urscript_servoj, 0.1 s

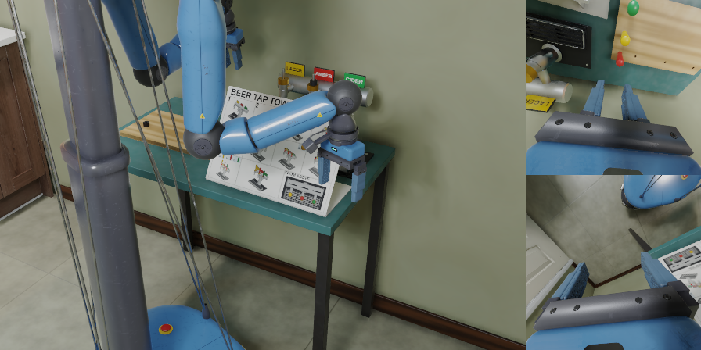R joints 42 -10 125 0 -113 -42, 290 -401 241, 1 -1 -100, 0 100 -1, 94. L joints 10 10 112 -2 -107 10, 516 299 297, 24 8 -97, -35 94 -1, 33. Torso joints 825. Base. Camera -616 -1202 969, 55 66 -50, 76 -64 -1
servoj([0.7251, -0.1811, 2.1798, 0.0014, -1.9803, -0.7252]) # right
rq_move(0) # right
servoj([0.1689, 0.1707, 1.9530, -0.0425, -1.8680, 0.1721]) # left
rq_move(164) # left
set_torso([0.825])
set_base([0.000, 0.000, 0.0000])

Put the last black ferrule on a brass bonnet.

servoj([0.7240, -0.1805, 2.1788, 0.0006, -1.9799, -0.7245]) # right
servoj([0.3019, 0.1131, 1.9440, -0.0152, -1.8061, 0.0498]) # left
set_base([0.000, 0.000, -0.0003])
